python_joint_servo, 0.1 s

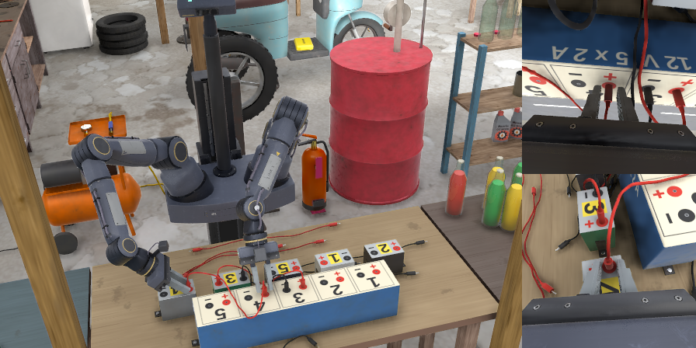R joints 37 50 25 84 7 54 -109, 526 -219 102, 6 70 -71, 100 -8 0, 24. L joints -21 57 5 81 -72 35 75, 639 -3 142, 57 1 -82, 0 100 1, 24. Torso joints 548. Base. Camera 1856 -227 1282, -83 16 -53, 22 97 -5
right.servo_j([0.645, 0.869, 0.436, 1.463, 0.117, 0.950, -1.907])
right.gripper.move(0.024)
left.servo_j([-0.365, 0.988, 0.090, 1.419, -1.250, 0.616, 1.311])
left.gripper.move(0.024)
torso.move(0.548)
base.move(0.000, 0.000, 0.000)

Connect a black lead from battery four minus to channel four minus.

right.servo_j([0.658, 0.837, 0.443, 1.464, 0.120, 0.977, -1.909])
left.servo_j([-0.369, 0.927, 0.124, 1.446, -1.200, 0.670, 1.241])
